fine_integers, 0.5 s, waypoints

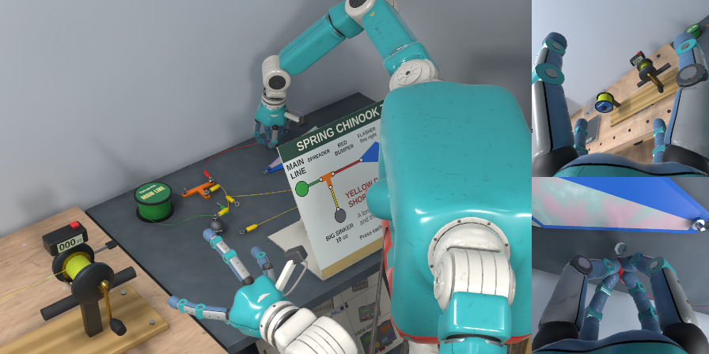R 354 -652 35, 10 -14 -98, 96 26 6, 7, tips 0 -9 120, 10 0 122, 0 11 123, -11 0 122. L 393 322 431, 66 -75 -7, -74 -67 5, 126, tips 0 73 123, 73 0 123, 0 -73 123, -73 0 123. Base. Camera 278 1261 1258, 4 -82 -57, -100 -3 -3
35418,-65160,3496,18113,23588,-713,696,0,-934,12019,1042,0,12183,0,1102,12270,-1111,0,12247,39348,32237,43113,17958,-7573,16382,12610,0,7272,12312,7281,0,12308,0,-7281,12307,-7281,0,12307,0,0,0

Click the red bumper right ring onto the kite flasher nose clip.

32820,-69679,1853,13726,26076,-6275,0,0,972,10712,-2066,0,9585,0,-2103,9669,1895,0,9742,39367,32220,43105,17961,-7575,16377,12610,0,7274,12311,7282,0,12307,0,-7282,12307,-7282,0,12307,17,-4,-1
